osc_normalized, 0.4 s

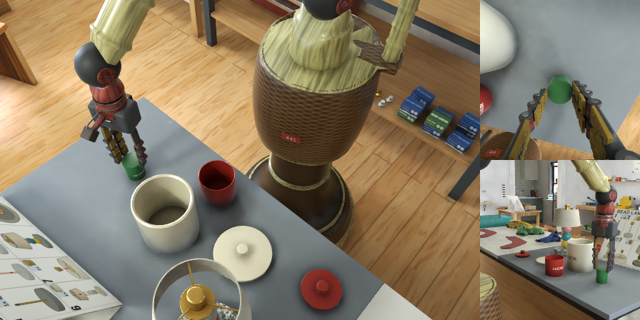R 541 -296 73, 1 0 -100, 3 -100 0, 45. Camera 973 188 867, -53 -25 -81, -41 91 -1

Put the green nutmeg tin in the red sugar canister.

[-0.002, 0.012, 0.034, 0.001, 0.002, 0.014, 0.45]
